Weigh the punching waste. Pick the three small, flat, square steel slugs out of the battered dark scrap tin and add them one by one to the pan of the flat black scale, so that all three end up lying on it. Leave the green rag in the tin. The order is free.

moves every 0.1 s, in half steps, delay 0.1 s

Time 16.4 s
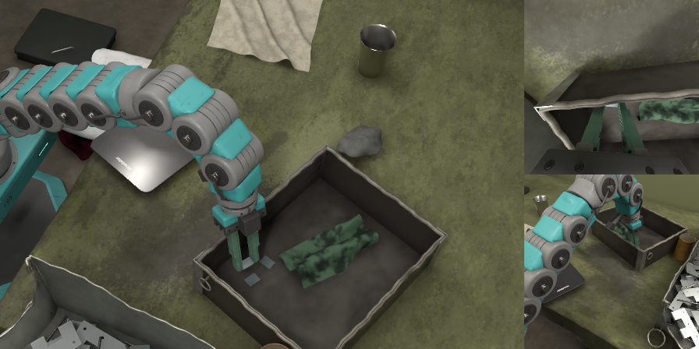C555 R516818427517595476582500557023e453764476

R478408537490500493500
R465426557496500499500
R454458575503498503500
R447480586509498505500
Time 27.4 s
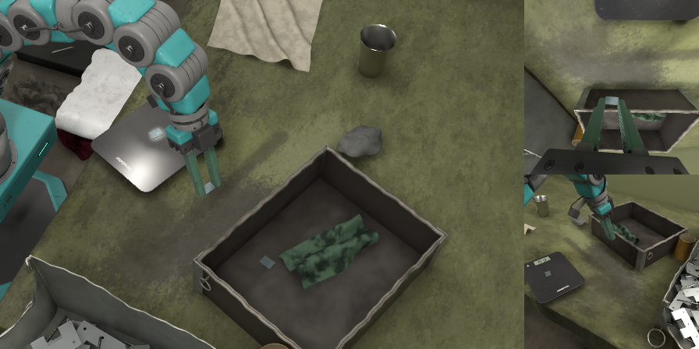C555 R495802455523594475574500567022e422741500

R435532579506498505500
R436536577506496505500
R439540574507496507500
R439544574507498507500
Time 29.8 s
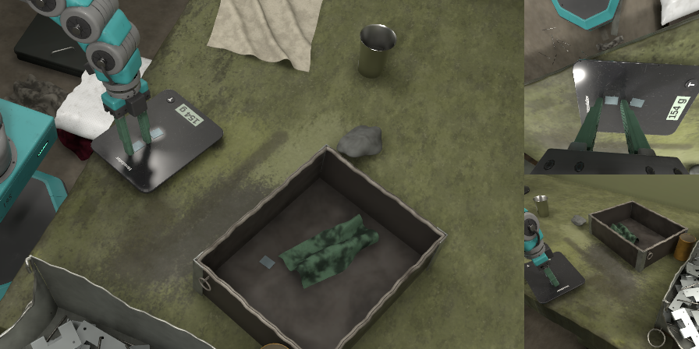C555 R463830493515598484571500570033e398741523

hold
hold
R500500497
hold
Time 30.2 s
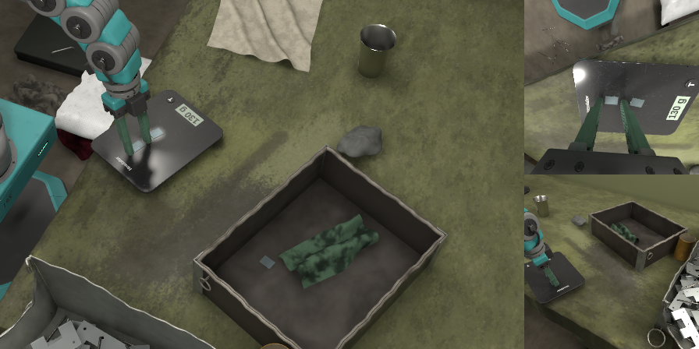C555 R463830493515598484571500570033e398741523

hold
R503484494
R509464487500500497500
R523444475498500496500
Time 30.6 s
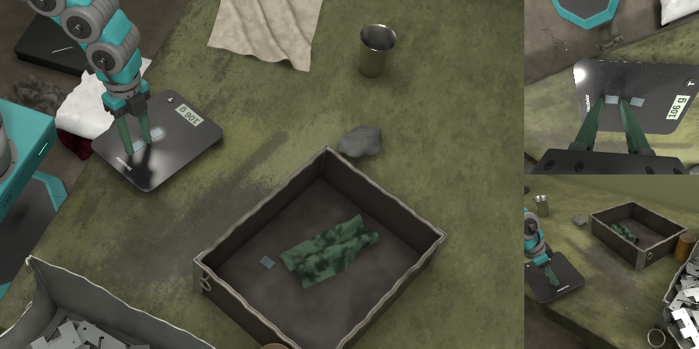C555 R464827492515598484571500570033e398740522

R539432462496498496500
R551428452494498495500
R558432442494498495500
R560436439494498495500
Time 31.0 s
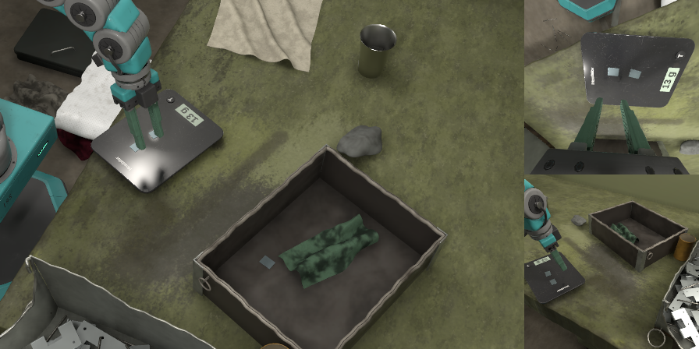C555 R473813484519596481570500571033e404737517

R565440437493498493500
R567444434492496490500
R570446431492496490500
R570454431493496493500
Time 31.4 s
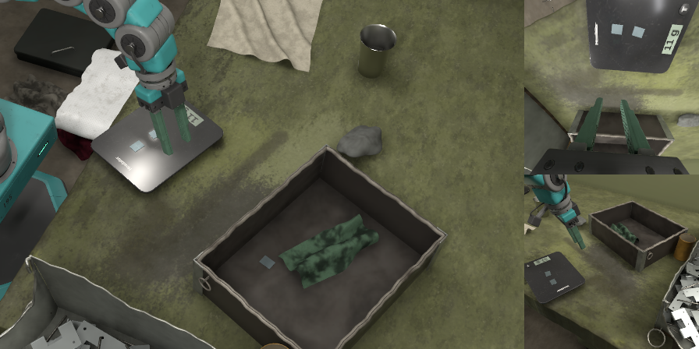C555 R487799470524595478569500572033e416737507

R574460429492496490500
R574466427492498490500
R574476424492498490500
R577488426492496490500
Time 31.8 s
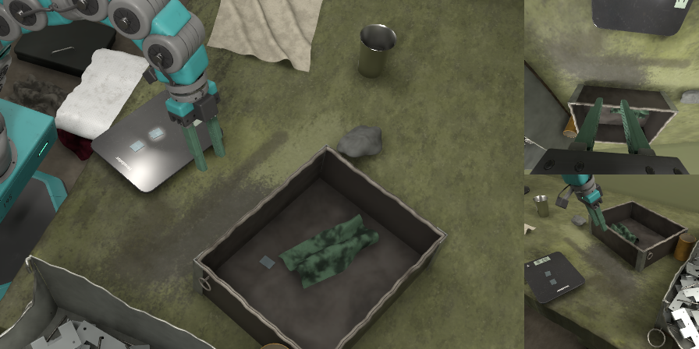C555 R503790455528592474567500574033e433743496

R573502428493496493500
R565532437
R553562450500498500500
R534584468506496505500
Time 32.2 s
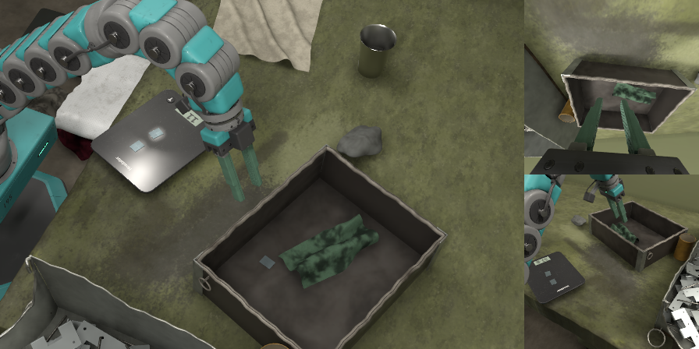C555 R518795441531591472566500575033e448756484

R518594483510498509500
R505582494511500512500
R501562499508500510500
R499534499504498504500
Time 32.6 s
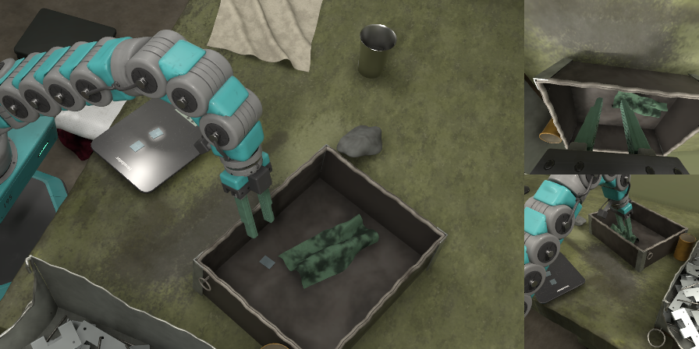C555 R522813437524595479565500576033e454764479

R497508500
R500498500500500500500
R500498500
R499500499
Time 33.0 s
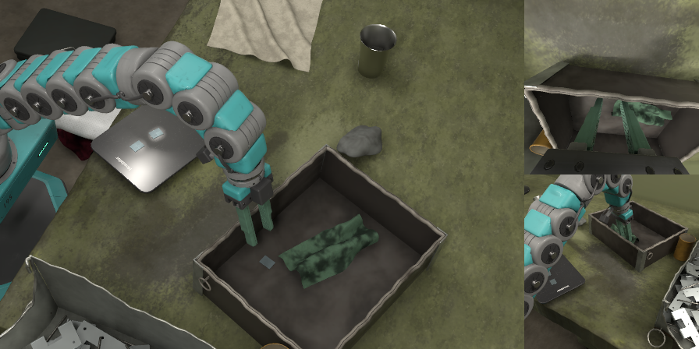C555 R522816437523595480565500576033e454764479

R501512496501500501500
R507528493503500503500
R512548489506500505500
R515558486506500508500
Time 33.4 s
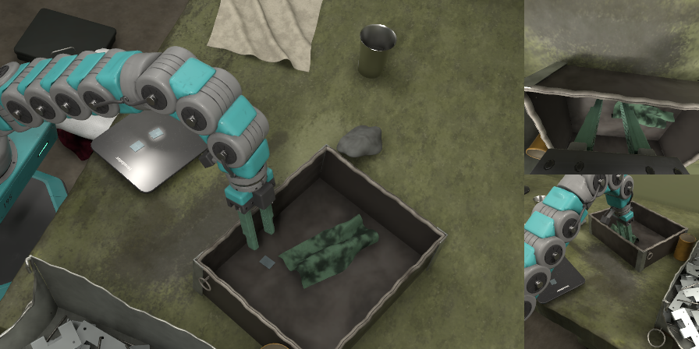C555 R524822436521596483565500576033e458769476

R514558488506500508500
R507544493504500504500
R503530497503500503500
R500516500
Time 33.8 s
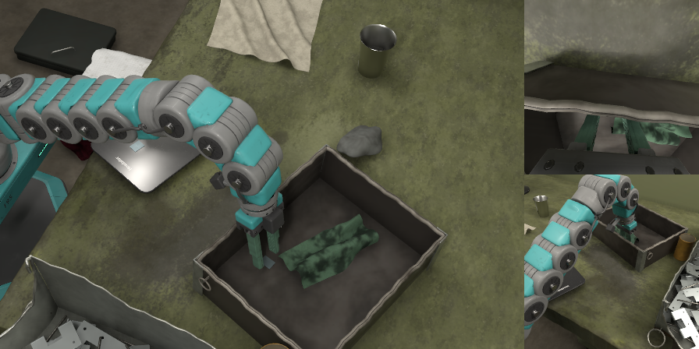C555 R526832434516598486565500576033e463777473

R500510500
hold
hold
R497502500500500500467
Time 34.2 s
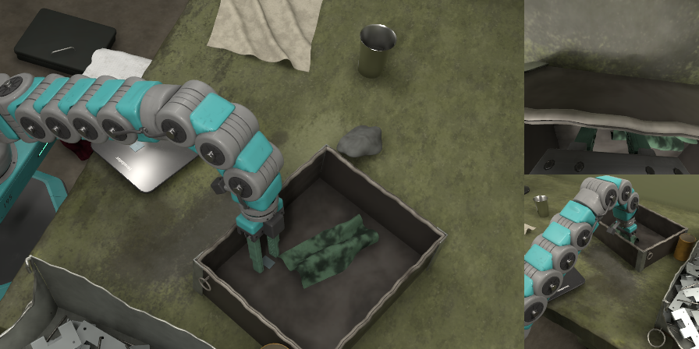C555 R526833434516598486565500576033e463777473

hold
hold
hold
hold
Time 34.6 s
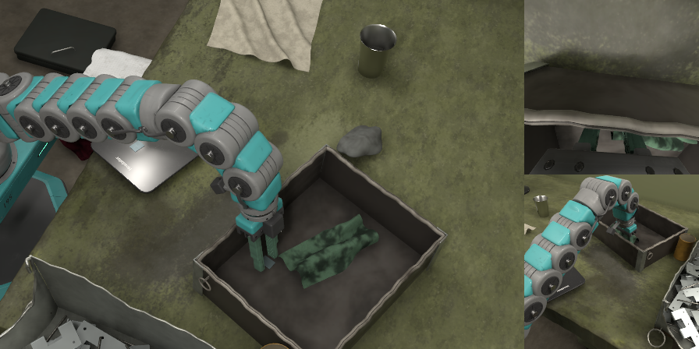C555 R526833434516598486565500576018e463776473

R500502500
hold
hold
R499484499497500497500
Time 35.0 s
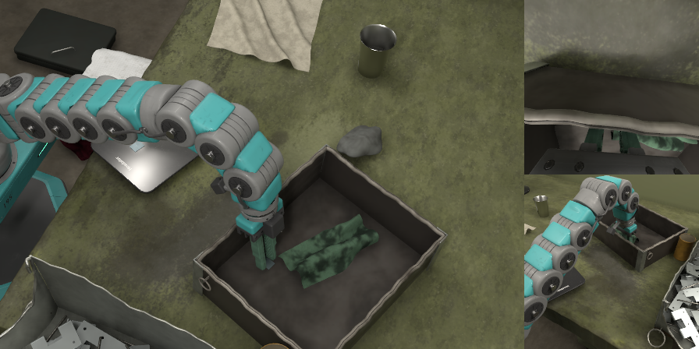C555 R526833434516598486565500576017e463777473

R497462500495500493500
R495430503492500490500
R495410506489500488500
R491398510488500486500
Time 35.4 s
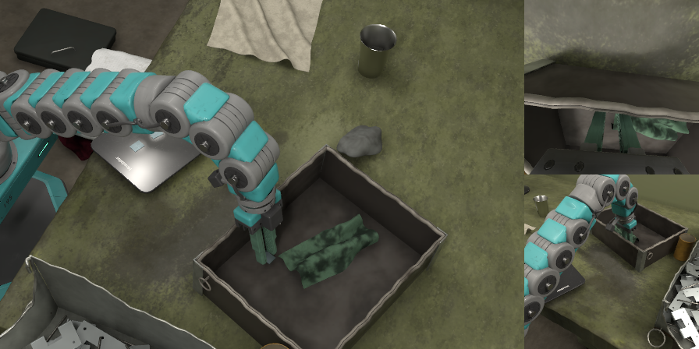C555 R526823434521596482565500576017e459769476

R481398518488500486500
R466412534
R453426552
R445458561501500501500
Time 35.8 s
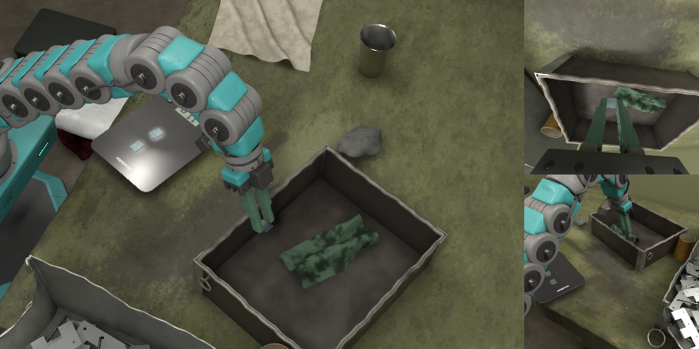C555 R520803440529593475565500576017e448756485

R438482566504500504500
R433500572506500505500
R432512576506500508500
R431522577506500508500
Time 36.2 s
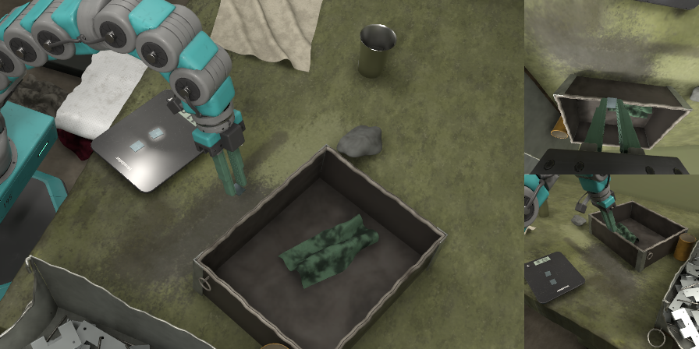C555 R505801457527594478565500576016e431744497

R432530576506500508500
R432538573507500507500
R433544572509500508500
R437548570506500508500
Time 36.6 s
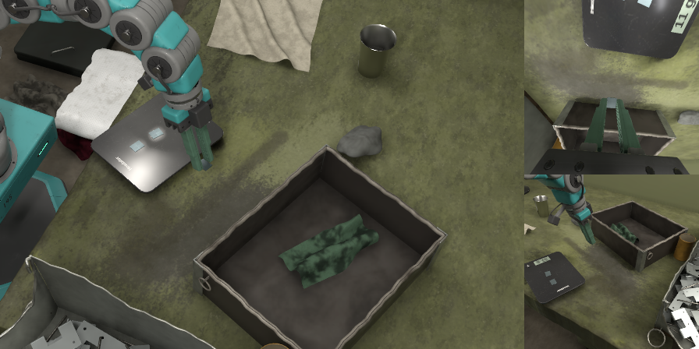C555 R492808471523595481565500576016e417740508

R439554568506500508500
R444554563507500507500
R448558555507500507500
R458552543505500507500
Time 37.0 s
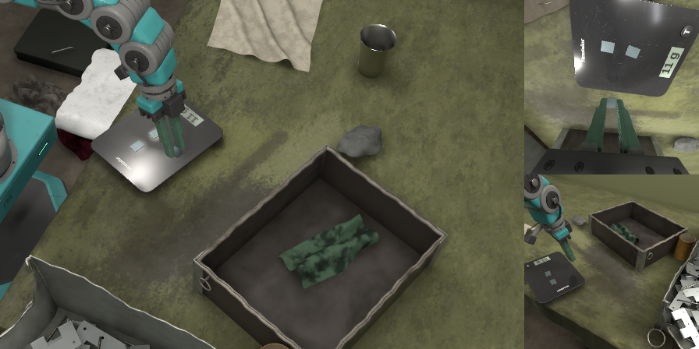C555 R479821486519597484565500576016e409741517

R473540527
R487528515503500503500
R492518506
hold
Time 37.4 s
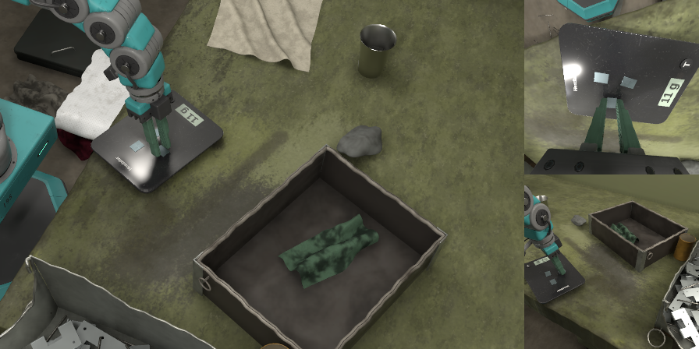C555 R474829491516598486565500576017e407742519

R499502499
hold
hold
R499500499500500500510
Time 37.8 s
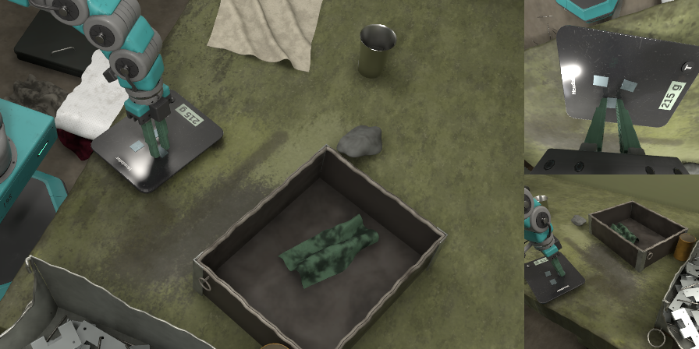C555 R474830491516598486565500576017e407742519

hold
hold
hold
hold
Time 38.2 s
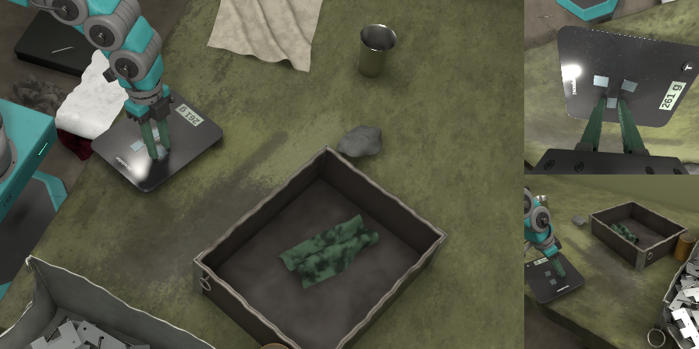C555 R474830491516598486565500576027e407742519

hold
hold
hold
R500484500
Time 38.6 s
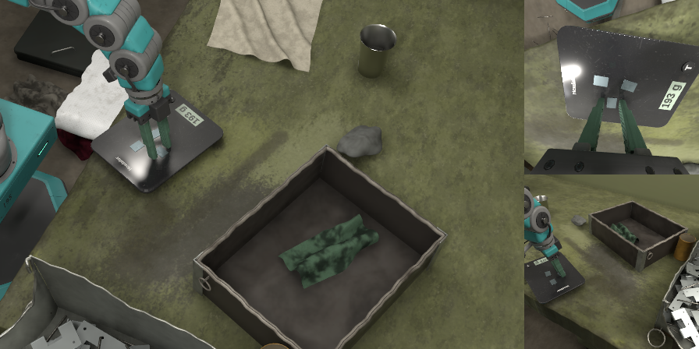C555 R474830491516598486565500576027e407742519

R499464501
R492442503
R488426508500500500511
R485416511
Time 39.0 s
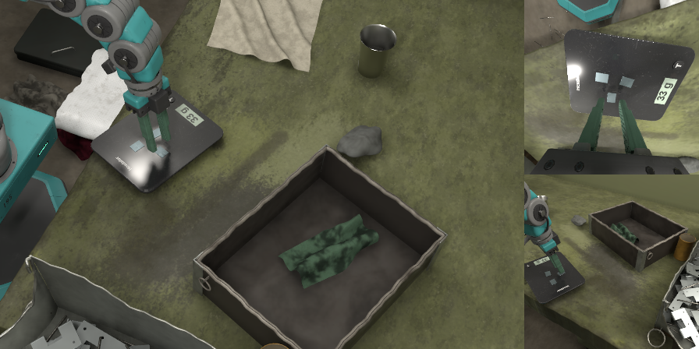C555 R473820492516598486565500576027e404739520

R482420514501500501522
R484430512
R486450509500500500500
R492472506
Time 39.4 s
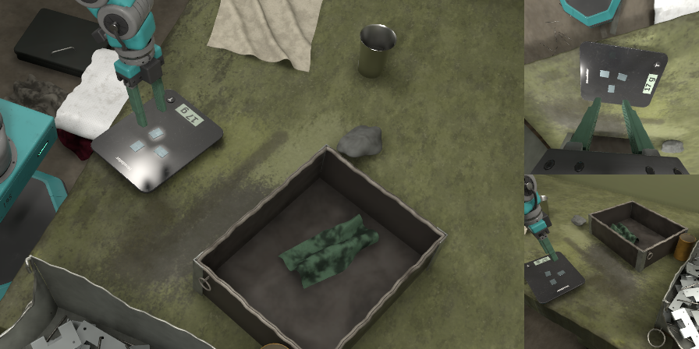C555 R469804495516598486565500576049e400734522

R497490500
hold
hold
hold
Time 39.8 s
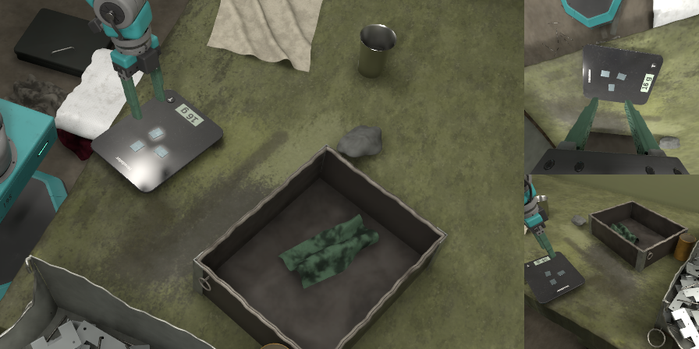C555 R469802495516598486565500576049e400734522

hold
hold
hold
hold
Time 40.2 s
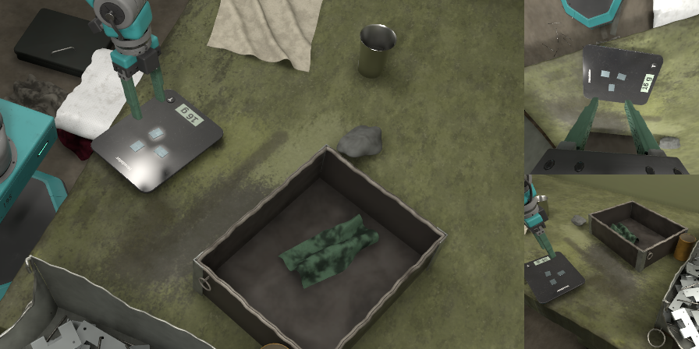C555 R469802495516598486565500576049e400734522

hold
hold
hold
hold
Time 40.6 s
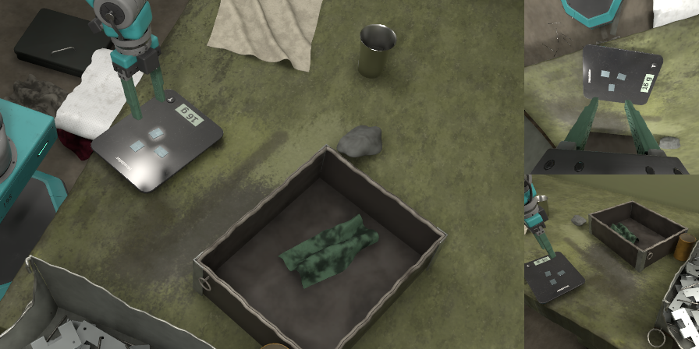C555 R469802495516598486565500576049e400734522

done
